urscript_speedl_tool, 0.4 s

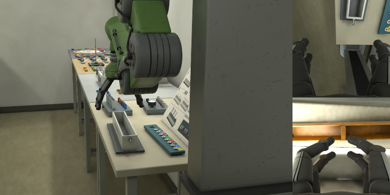R 357 449 1585, 0 100 -1, 30 -1 -95, 26, tips 18 -21 147, 18 21 147, -18 21 147, -18 -21 147. L -93 325 1256, 0 100 0, 97 0 23, 126, tips 18 74 147, 18 -74 147, -18 -74 147, -18 74 147. Base. Camera 1384, 0 23 97, 100 0 0

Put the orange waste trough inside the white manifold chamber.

speedl(in_tool([0.001, 0.000, 0.024, 0.00, 0.00, 0.00]), a=5) # right
rq_move(202) # right
set_thumb([0.000, 0.000, 0.000]) # right
set_index([0.000, 0.000, 0.000]) # right
set_middle([0.000, 0.000, 0.000]) # right
set_ring([0.000, 0.000, 0.000]) # right
speedl(in_tool([0.000, 0.000, 0.000, 0.00, 0.00, 0.00]), a=5) # left
rq_move(0) # left
set_thumb([0.000, 0.000, 0.000]) # left
set_index([0.000, 0.000, 0.000]) # left
set_middle([0.000, 0.000, 0.000]) # left
set_ring([0.000, 0.000, 0.000]) # left
set_base([0.000, 0.000, 0.000])
